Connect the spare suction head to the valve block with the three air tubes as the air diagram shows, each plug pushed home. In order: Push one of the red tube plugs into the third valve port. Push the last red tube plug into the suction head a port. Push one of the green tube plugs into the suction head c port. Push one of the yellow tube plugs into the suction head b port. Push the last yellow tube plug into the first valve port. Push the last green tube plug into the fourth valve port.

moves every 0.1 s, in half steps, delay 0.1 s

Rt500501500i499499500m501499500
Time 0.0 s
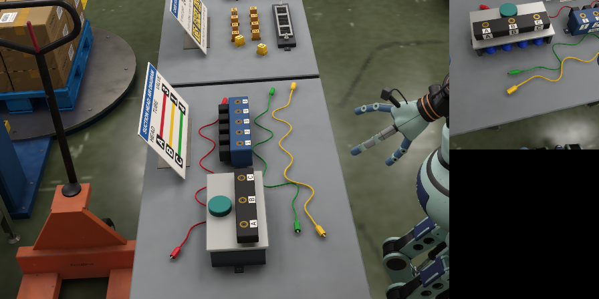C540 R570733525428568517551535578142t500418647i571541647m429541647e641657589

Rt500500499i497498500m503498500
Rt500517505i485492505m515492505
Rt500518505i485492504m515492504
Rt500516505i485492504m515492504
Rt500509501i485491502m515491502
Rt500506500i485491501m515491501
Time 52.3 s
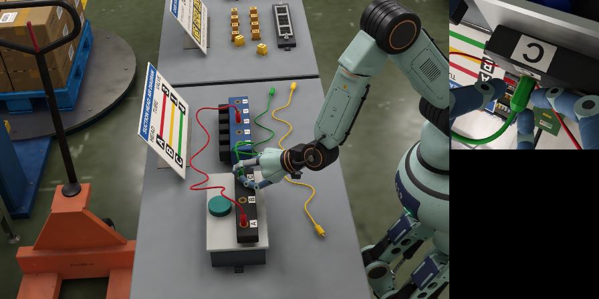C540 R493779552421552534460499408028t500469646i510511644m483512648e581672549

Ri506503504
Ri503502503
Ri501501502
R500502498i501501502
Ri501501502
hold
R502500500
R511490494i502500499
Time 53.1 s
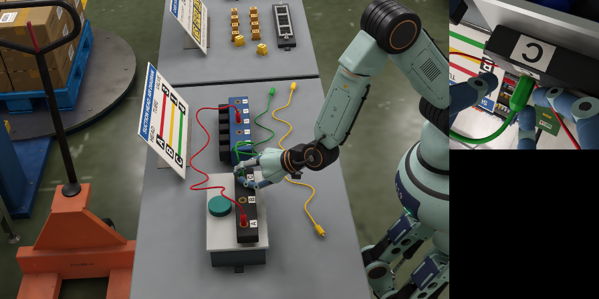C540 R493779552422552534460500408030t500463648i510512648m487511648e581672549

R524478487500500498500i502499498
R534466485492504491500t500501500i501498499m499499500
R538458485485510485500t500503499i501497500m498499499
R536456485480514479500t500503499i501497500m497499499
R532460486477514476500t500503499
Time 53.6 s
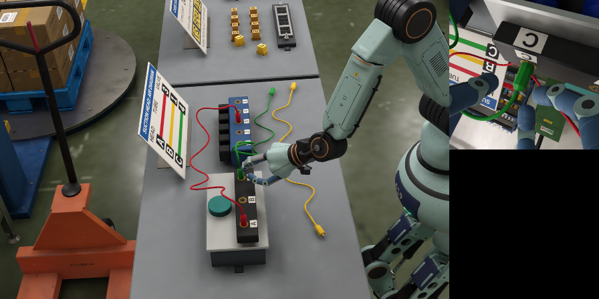C540 R500773549426559533457497410030t500464648i512510647m487510648e590665552

R530466486476514472500
R530472486476516472500i501499500
R533482481477516474500t500501500
R535494479475514474500
R534504477475516474500
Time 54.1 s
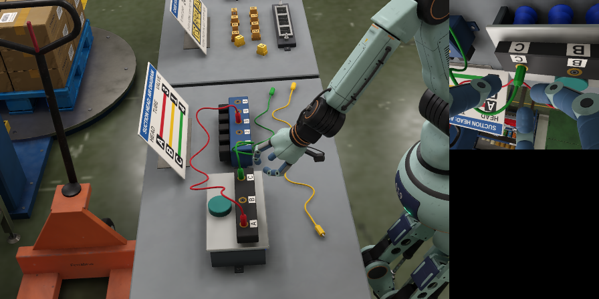C540 R510765544447581526444489418028t500467647i513508646m484510647e603659558

R532512477474516472500
R530522478476514472500
R528526478477514474500
R526528479475516474500
R526528479474516472500
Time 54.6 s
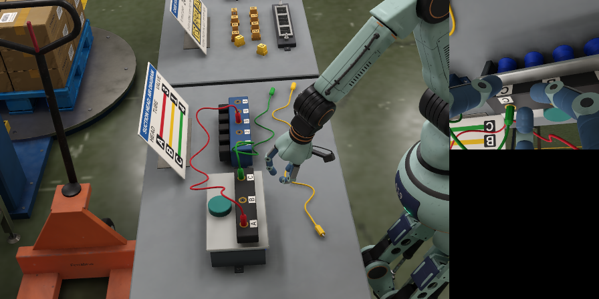C540 R519769537471595511430487429028t500468647i513508646m484510647e602660559

R524530479474514472500
R524534479475514474500
R525536481475516474500
R523536483475516474500
R521538484475514474500
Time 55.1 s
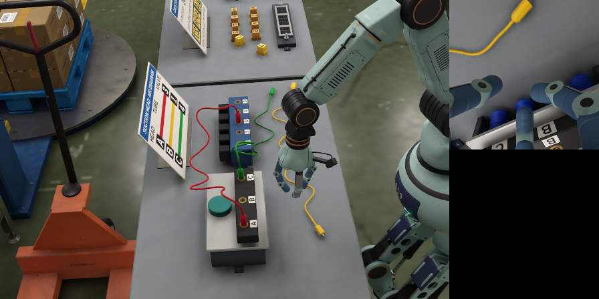C540 R527778531495599490418490443028t500468647i513508646m484510647e594663558

R521540484477514474500
R522540486477516474500
R522542486474516472500
R520546488475514474500
R516548489477514476500
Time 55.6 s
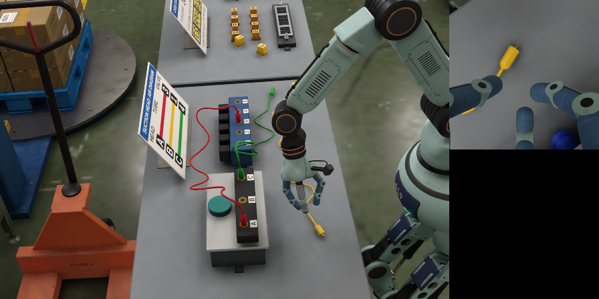C540 R533789526517593466410500456028t500468647i513508646m484510647e582669558

R516544489484510483500
R514536489490504492500
R511520494495502497500
hold
R500500500
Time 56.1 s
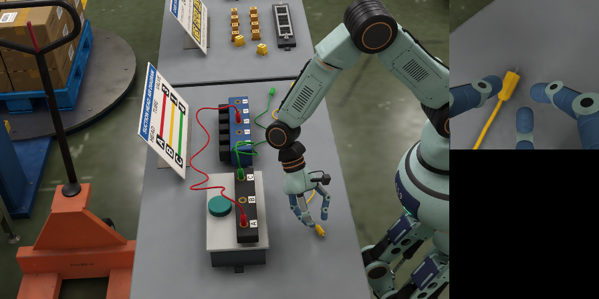C540 R537799523525584453408507462028t500468647i513508646m484510647e572676559

hold
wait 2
Rt500495500i494497500m506496500
hold
Rt500496500i494497500m506495500
Ri497498500m505496499
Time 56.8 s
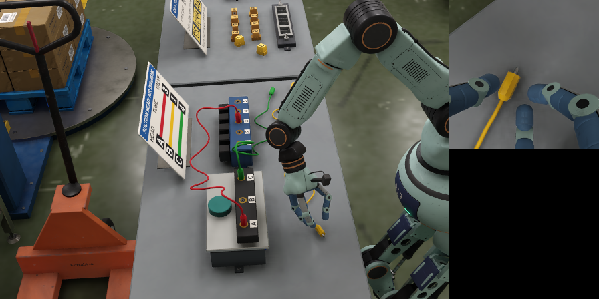C540 R537799523525584453408507463025t500464647i510506647m488508648e572676559

hold
hold
hold
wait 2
R500510500
R500522498500498500500
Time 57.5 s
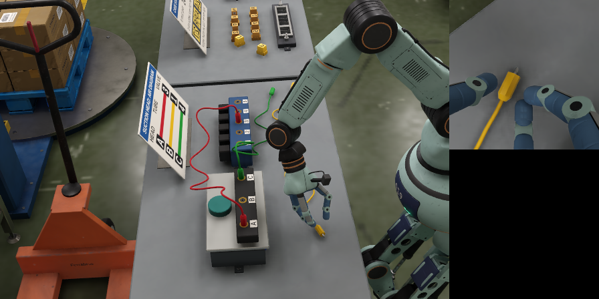C540 R537799523525584453408507463020t500463647i507504647m492504647e572676559

R500530498
R500534498
R500530498
R502520500
R502510500m501500500
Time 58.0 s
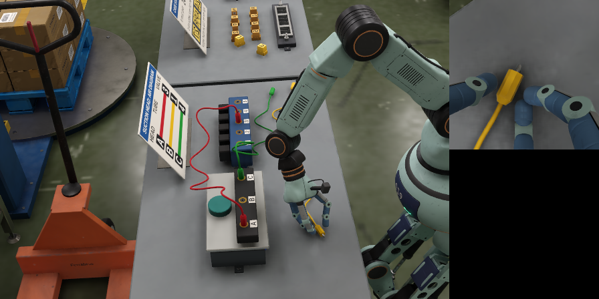C540 R537806522526584453408507462020t500463647i507504647m492504647e567681558

R502506500m498501502
Rm495503503
Rm492504504
Rt500510500i495498497m495502503
Rt500507503m499500500
Rt500508503m499500499
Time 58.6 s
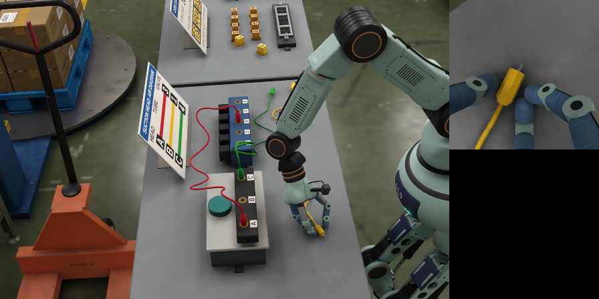C540 R537807522526585453408507462017t500465647i509504647m496503645e566681558

Rt500510501m499499498
Rt500513499m500499498
Rt500515498i496499498m501500499
Rt500515497m502499500
Rm505498500
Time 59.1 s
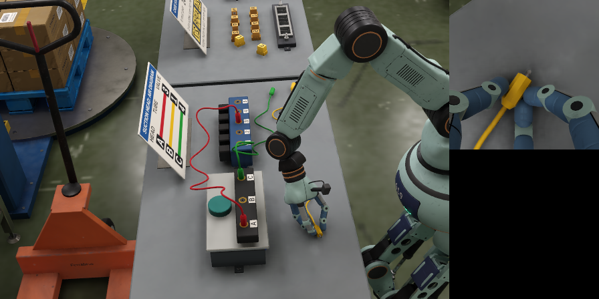C540 R537807522526584453408508462011t500475650i507504646m494504644e566682558

Rm506496499
Rt500512496m506494498
Rm507491496
Rm507489494
Rm506488493
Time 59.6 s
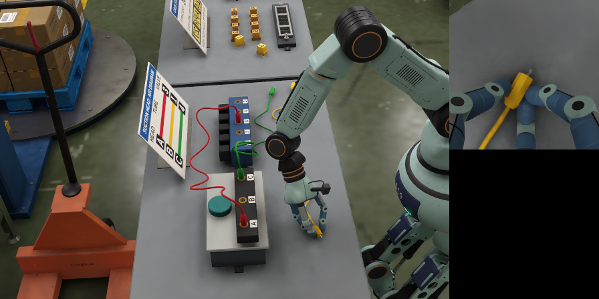C540 R537807522527584453408508462010t500477651i508505647m496505646e566682558

Rm503487494
Rm501487494
hold
hold
Rm504488493
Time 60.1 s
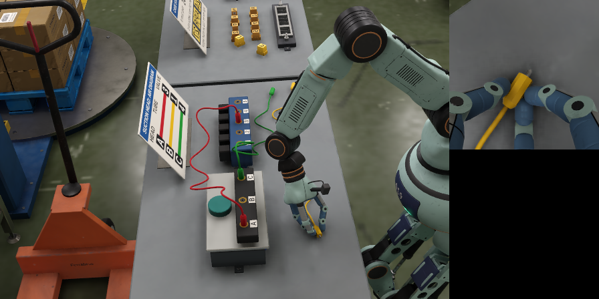C540 R537807522527584453408508462010t500476651i507505647m495503645e566682558

Rt500490499i500499500m500489497
Rt500493497m499490498
Rt500493497m498493500
Rt500493497m499501503
Rt500491497m499508504
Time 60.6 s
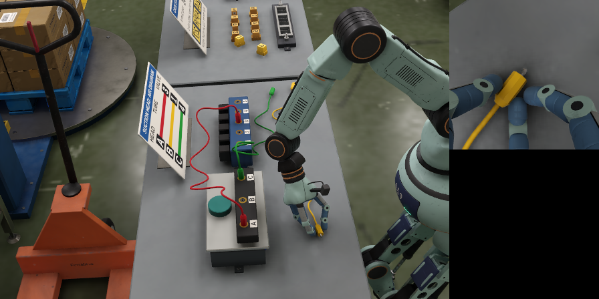C540 R537808522526584453408507462017t500467649i507504646m494496643e566682558

Rt500487499m497514505
Rt500488501m493517506
Rt500494502m493517505
Rt500500502m493516505
Rm491513504
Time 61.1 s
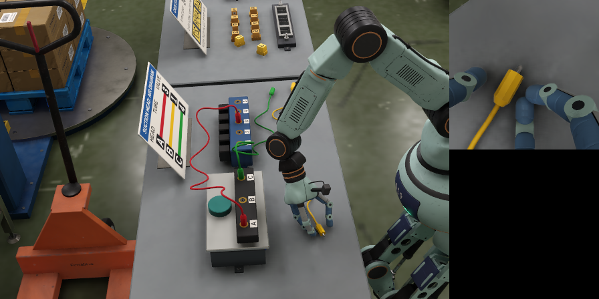C540 R537807522526584453408507462027t500451648i509505648m497504645e566681558

Rm488508505
Rm484501505
Rm482498505
R498500500m482497505
R500488502m483497505
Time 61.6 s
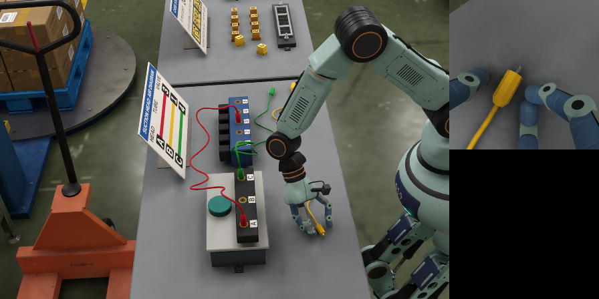C540 R537807522526584453408507462028t500453649i509504647m496508645e566681558

R500480502m485495504
R500474500m491496503
R500476500t500501500m504498500
R500486500t500505499m511502498
Rt500507498m511503497
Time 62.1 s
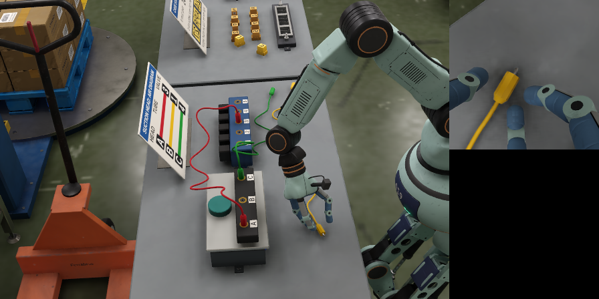C540 R537802522526585453408507462033t500453649i508504647m481501650e570678558

Rt500506498m507502497
Rt500504499m504501499
R500504502500502500500
R503516504500508500500t500502500m501500500
R503526506500510500500
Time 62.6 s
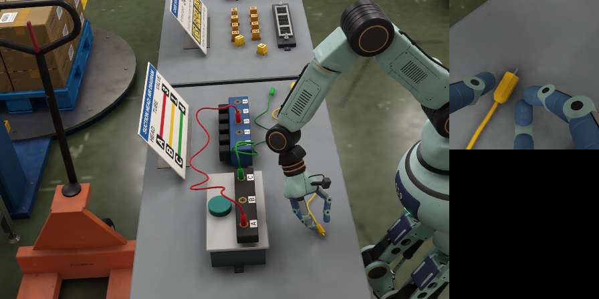C540 R537802522525585453408507462021t500461647i508504647m492504647e570678559

R503526504500508500500
R502520502
R502512502500502500500
hold
Rm497501502
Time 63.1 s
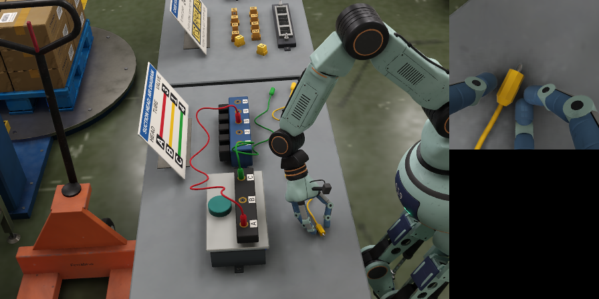C540 R538807523523584451406507468019t500462647i508504647m495504646e567680559

Rm494501503
Rt500512501i495498497m498500501
Rt500507503m500498498
Rt500508502m501497497
Rt500512500m502496497
Rt500514499m502499499
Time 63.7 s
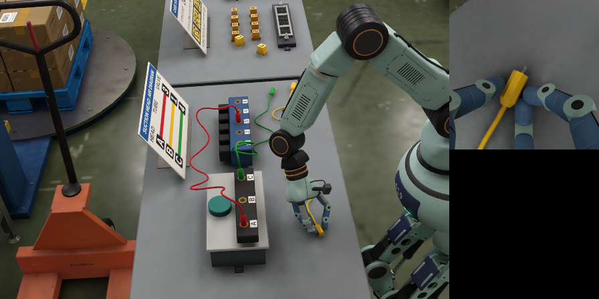C540 R538807523523584451406507468013t500470649i508503646m495502644e567680559

Rt500514498
Rt500517495m504499499
Rt500520493m505497498
Rt500522490m507494497
Rt500523489m507490496
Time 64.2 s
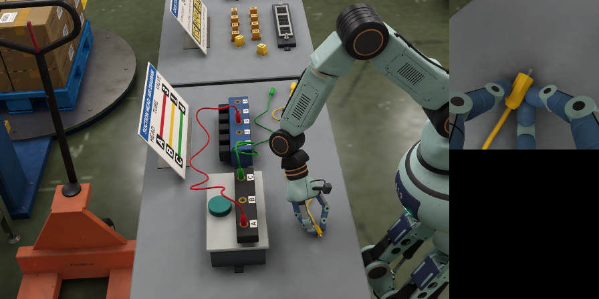C540 R538807523523584451406507468010t500479650i508506646m495506645e567680559

Rt500523488m505486495
R498502498t500523487m506484493
Rt500524487m507484492
R498496498
R498480498
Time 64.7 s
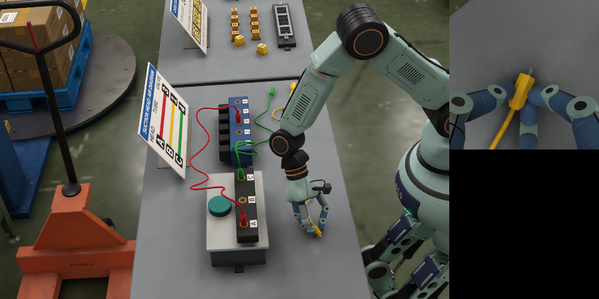C540 R538807523523584451406507468010t500481648i509507647m497508646e567680559

R498462498503496506500t500508498i494493496m500493498
R498448498511490514500t500513496m500487496
R493444497518486521500t500516495m502487495
R489444496521484524500t500519493i494493496m505485493
R485450497521484524500t500522490m507484492
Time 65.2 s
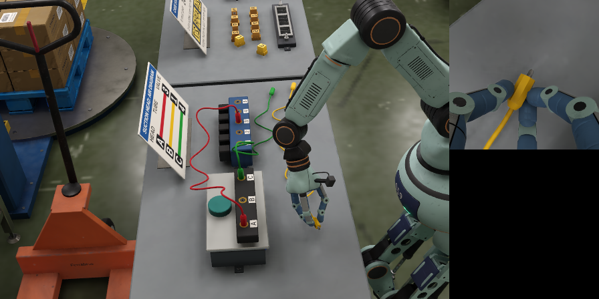C540 R537797523517590459407501462010t500480650i507508647m494507646e578672558

R480452500521482526500t500523488
R476456501521482526500
R472460501521484524500
R470464502523484524500
R470468504523482526500
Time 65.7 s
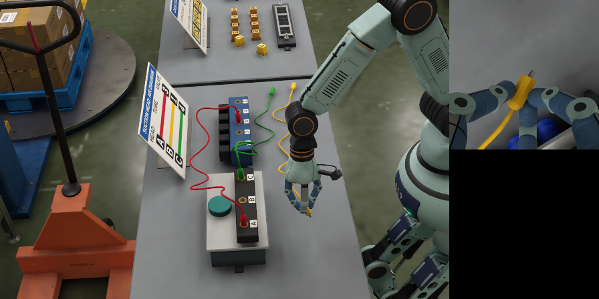C540 R531784524499598480416488447010t500482649i507509647m495508646e591664557

R470470504521482526500
R470472504521482526500
R468474504521482526500
R468476504521484526500
R470476504521484526500
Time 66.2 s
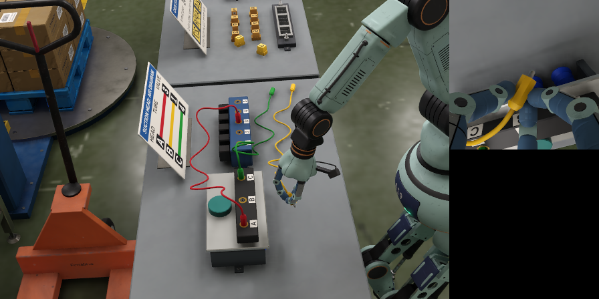C540 R522776525476597498430482431010t500482649i507509647m495508646e597662556

R470476504523482526500
R470478504523482526500
R473480505521484526500
R473482505521482526500
R470484504523482526500
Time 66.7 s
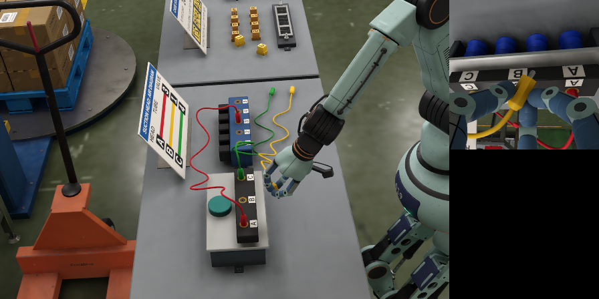C540 R513769527453587512446482418010t500482649i507509647m495508646e600661555

R468486504523482526500
R469490506521482526500
R468494504521484526500
R468500504521484526500
R466506504521482526500
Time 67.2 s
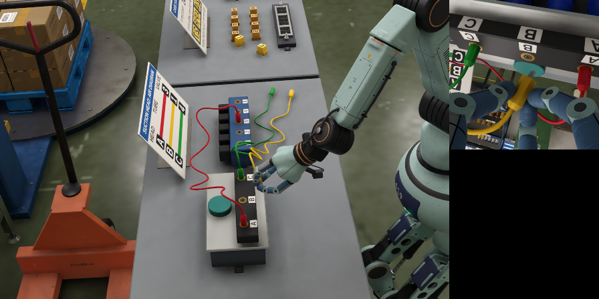C540 R504766529431570519463490408010t500482649i507509647m495508646e598662552

R461514508519484523500
R461522508516488517500
R470528504508494511500
R482526503
R493514503
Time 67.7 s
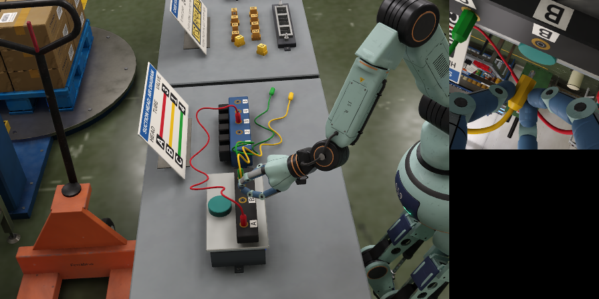C540 R494770530418553520476498403010t500482649i507509647m495508646e588668547

hold
R502500500
hold
hold
hold
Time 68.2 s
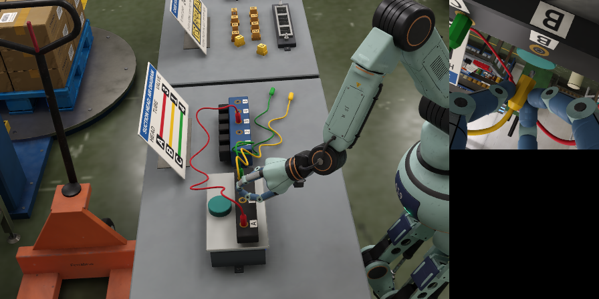C540 R493771530417552520476498403010t500482649i507509647m495508646e587669546

hold
R502510502504500499500
R503518504506500499500
R502520502508500498500
R500518500508500498500
R500518500
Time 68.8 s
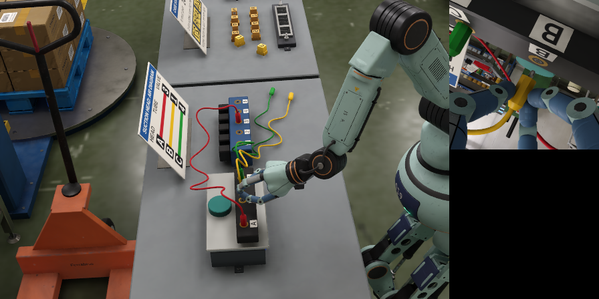C540 R493774531418552522476502403010t500482649i507509647m495508646e585670545

R500516500504500499500
R502512498504500499500
R501514496
R499516494502500498500
R499516494
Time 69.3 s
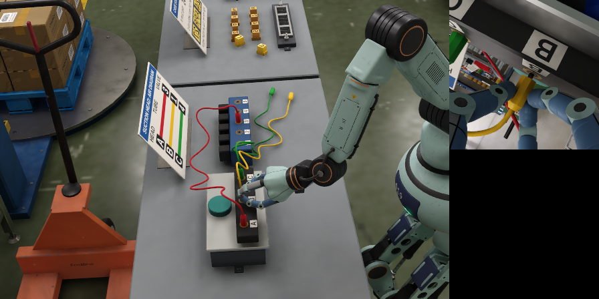C540 R493778531418552524475506403010t500482649i506509647m494508646e582673542

R500520492t500510496m504490497
R498520492t500516493m506486494
R499516494t500522490m506485494
Rt500523489i496494497m507484493
Rt500523488m507484492
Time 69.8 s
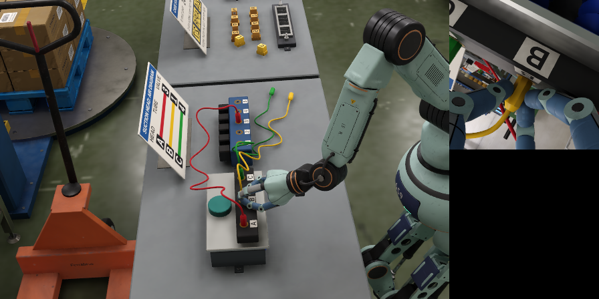C540 R494780530418552525475507403009t500480650i505506646m492506646e581674541

Ri495493497
R497512496
R498506500
R497500505t500514496m507495497
R497498505t500517494m509492495
R496496503t500519493m509490494
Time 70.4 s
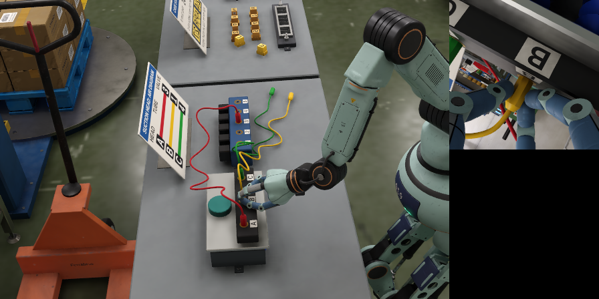C540 R494780530418552524476507403010t500480649i505507647m493507646e581674541

Rt500521490m508487493
Rt500523488m508484492
Rm507484492
R498498500
Rt500492500i506503500m494503500
Rt500493498
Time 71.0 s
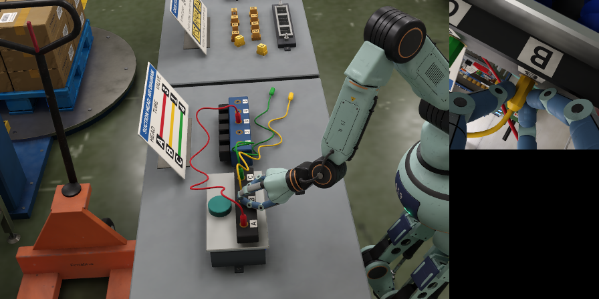C540 R494779530419553524476507403010t500482649i505508647m493508646e582673542

Rt500493498m494503500
Rt500492498i506504500m494503499
R500502500t500487500i507505501m495503500
Rt500490501i508505502m498502501
Ri509505504
